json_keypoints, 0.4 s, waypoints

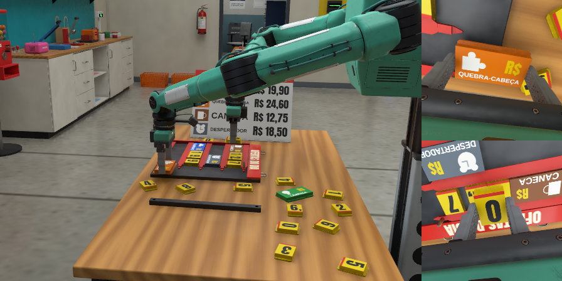R 506 -103 951, 1 -1 -100, 3 -100 1, 39. L 707 90 905, 0 -1 -100, -3 100 -1, 99. Base. Camera 376 1486 1403, 13 -95 -28, -99 -14 1
{"right": {"points": [504.9, -101.9, 1070.9, 504.8, -72.9, 950.7, 506.4, -132.2, 951.0]}, "left": {"points": [707.7, 91.0, 1025.4, 705.1, 149.9, 905.0, 709.2, 30.6, 905.7]}, "base": [0.0, 0.0, 0.000]}

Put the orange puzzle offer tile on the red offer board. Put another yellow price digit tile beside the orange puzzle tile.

{"right": {"points": [504.6, -102.0, 1071.0, 504.6, -78.0, 950.9, 505.9, -127.4, 951.1]}, "left": {"points": [707.3, 87.4, 1009.3, 705.2, 141.3, 889.0, 708.8, 32.0, 889.6]}}
